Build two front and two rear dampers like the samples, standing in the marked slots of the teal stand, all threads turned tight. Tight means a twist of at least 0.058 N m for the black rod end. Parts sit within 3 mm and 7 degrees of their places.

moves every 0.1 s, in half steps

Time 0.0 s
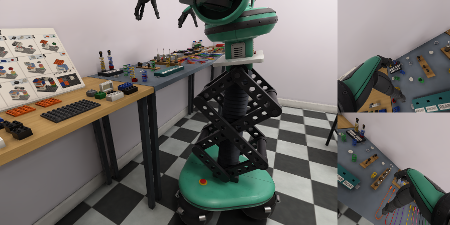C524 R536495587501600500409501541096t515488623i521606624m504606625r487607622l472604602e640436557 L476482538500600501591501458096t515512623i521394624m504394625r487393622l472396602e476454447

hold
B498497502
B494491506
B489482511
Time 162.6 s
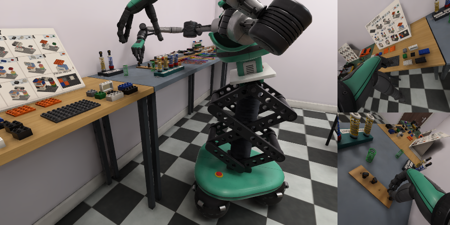C524 R454546578500600500465500406004t515537624i524556625m506556625r491540559l479540553e540500588 L480504408501600500599499488096t515512623i521394624m504394625r487393622l472396602e563500363

R531420449500492500500m500497499r499501498l500501498
R542422436500492500500
R545426431500492500500e530474530
R546430425499490498500t500508497r500502499
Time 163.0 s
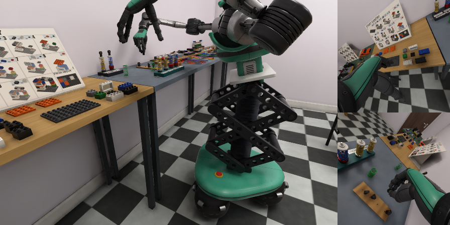C524 R462529565500600501471501404004t515537624i524556625m506556625r490541556l478542551e547495595 L480504408501600500599499488096t515512623i521394624m504394625r487393622l472396602e563500363

R548434421499490498500
R551442419499492498500
R553448417499492498500
R553456415497492500500
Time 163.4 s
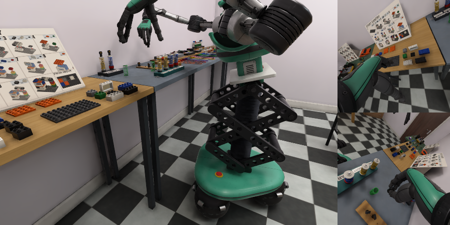C524 R472516548500600501477501403004t515537624i524556625m506556625r490543556l478542551e550492597 L480504408501600500599499488096t515512623i521394624m504394625r487393622l472396602e563500363

R550466417498492501500e504486502
R537484439500494500500e503490500
R522502463499496498500e500498500
R511514482
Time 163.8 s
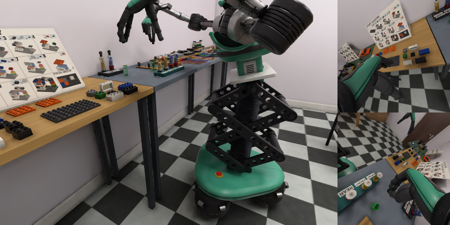C524 R480512535500600501481501402004t515537624i524556625m506556625r490543556l478542551e550490597 L480504408501600500599499488096t515512623i521394624m504394625r487393622l472396602e563500363

R505516494499498498500
R502510499
hold
hold
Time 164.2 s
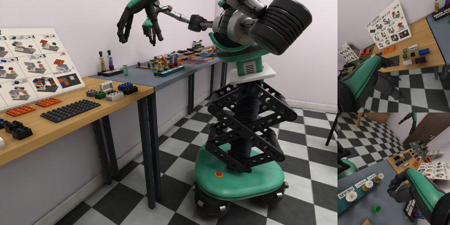C524 R481515534501600500482500402004t515537624i524556625m506556625r490543556l478542551e550491598 L480504408501600500599499488096t515512623i521394624m504394625r487393622l472396602e563500363

hold
hold
B495506500
B488515500
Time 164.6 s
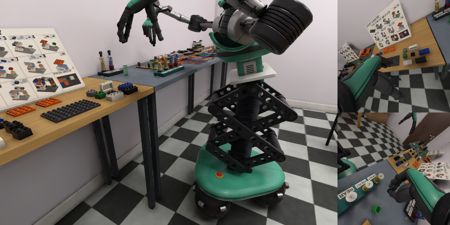C524 R481515533501600500482500402004t515537624i524556625m506556625r490543556l478542551e551491597 L480504408501600500599499488096t515512623i521394624m504394625r487393622l472396602e563500362

B480524500
Rt501507498m500496498 B476528500
R504496492501500502500 B475528500
B480523499
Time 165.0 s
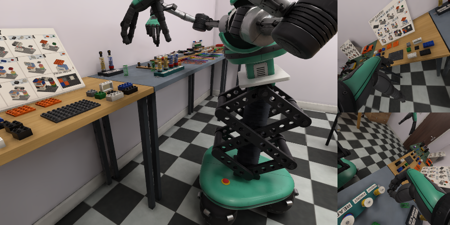C524 R487514517500600500482500402004t515537624i524556625m506556625r490543556l478542551e556491584 L486504392500600500599500488096t515512623i521394624m504394625r487393622l472396602e568500349

B488514499
hold
hold
hold
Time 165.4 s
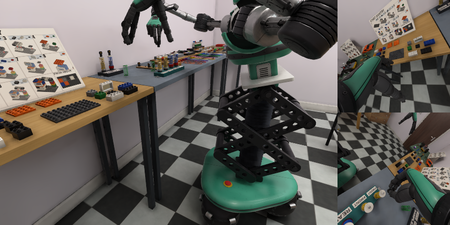C524 R488515516500600500482500402004t515537624i524556625m506556625r490543556l478542551e558491580 L487504391501600500599499487096t515512623i521394624m504394625r487393622l472396602e570500345

hold
hold
hold
hold
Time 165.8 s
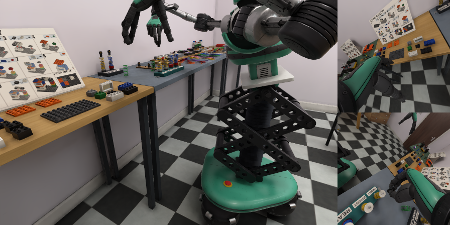C524 R488515516500600500482500402004t515537624i524556625m506556625r490543556l478542551e558491580 L487504390501600500599500487096t515512623i521394624m504394625r487393622l472396602e570500345

hold
hold
hold
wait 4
R500502500
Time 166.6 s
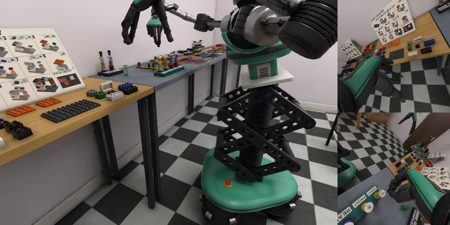C524 R488515516500600500482500402004t515537624i524556625m506556625r490543556l478542551e558491580 L487504390501600500599499487096t515512623i521394624m504394625r487393622l472396602e570500345

R501508502
R501522504
R502534506
R501536504
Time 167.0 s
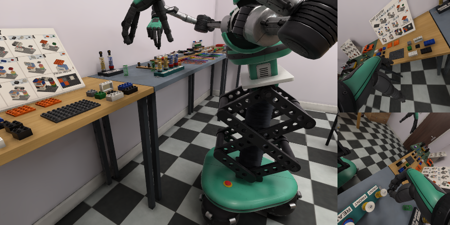C524 R488519517500600500482500402004t515537624i524556625m506556625r490543556l478542551e559493580 L487504390501600500599499487096t515512623i521394624m504394625r487393622l472396602e570500345

R501530502
R500516500
R503506500
hold
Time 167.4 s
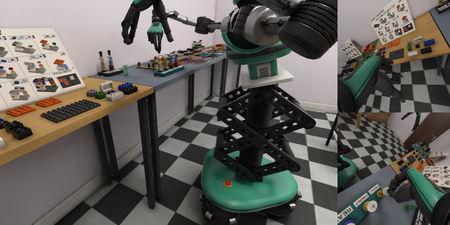C524 R489523517500600500482500402004t515537624i524556625m506556625r490543556l478542551e560495581 L487504390501600500599499487096t515512623i521394624m504394625r487393622l472396602e570500345

R500500500
hold
R499502498499500498500
R498502497496500498500
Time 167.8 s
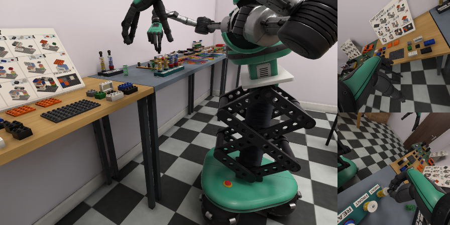C524 R488524517501600499482500402004t515537624i524556625m506556625r490543556l478542551e560495581 L487504390501600500599499487096t515512623i521394624m504394625r487393622l472396602e570500345

R498504497496500498500
R499506498
R502508499
R503508500
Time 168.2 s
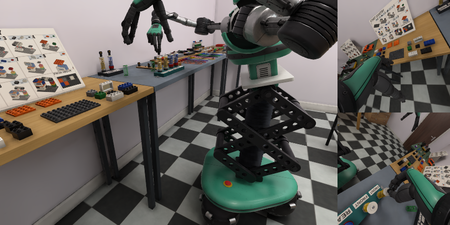C524 R488525516501600498482498402004t515537624i524556625m506556625r490543556l478542551e559496581 L487504390501600500599499487096t515512623i521394624m504394625r487393622l472396602e570500345

hold
hold
hold
R500502500t502509497i499495498m500495498
R500504500500506500500t502510497i499494498
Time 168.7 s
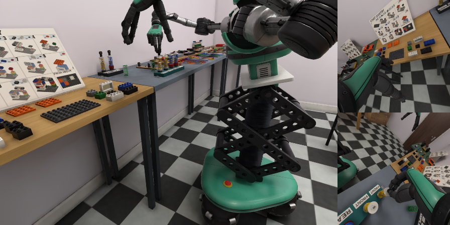C524 R488526516501600498482498402004t515537624i524556625m507556625r490543556l478542551e560497581 L487504390501600500599499487096t515512623i521394624m504394625r487393622l472396602e570500345

R500504500502544499500e529488521
R498502501502584499500m499495498
R501500502502604499500
R503500500499604498500
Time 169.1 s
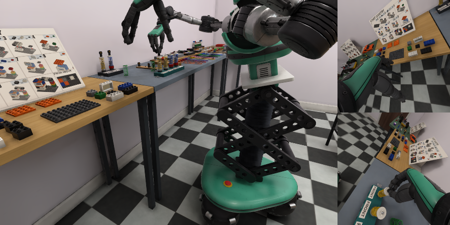C524 R488526516502600499430500428004t515537624i524555625m506556625r490543556l478542551e567493586 L487504390501600500599499487096t515512623i521394624m504394625r487393622l472396602e570500345

R500500500499580498500e519472508
R499500498500554500500
R499500498500540500500
R500498500500536500500
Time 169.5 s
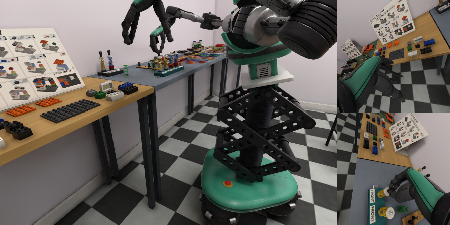C524 R488526516501600498408500461004t515537624i524555625m506556625r490543556l478542551e570489587 L487504390501600500599499487096t515512623i521394624m504394625r487393622l472396602e570500345

R501498502500534500500
R500500500502534499500
R500500500500554497500
R500500500500584497500e464470472
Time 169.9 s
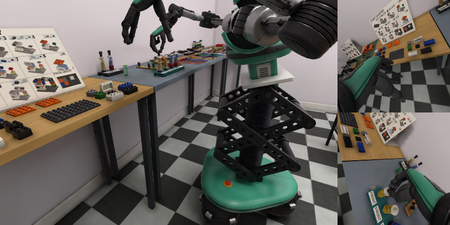C524 R488526517501600498401501486004t515537624i524555625m506556625r490543556l478542551e567487586 L487504390501600500599499487096t515512623i521394624m504394625r487393622l472396602e570500345

R502500499500604497500
R502500499503610498500e435462441
R500500500503612498500
R500500500502612496500i499495498e434466422
